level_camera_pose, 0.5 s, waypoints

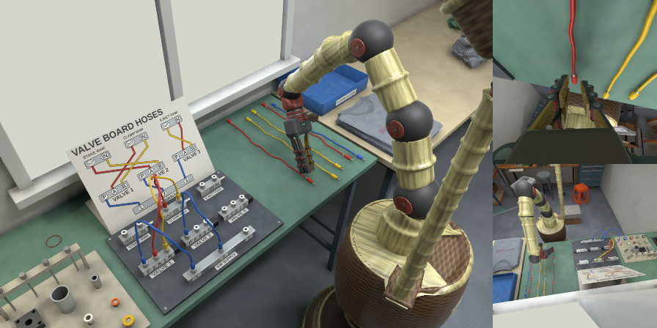R 210 1001 1035, 23 76 -61, 73 28 63, 22. Base. Camera 1049, 0 69 72, 100 1 0
R553750509523576439573528563022 B500500500

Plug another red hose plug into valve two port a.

R554756504
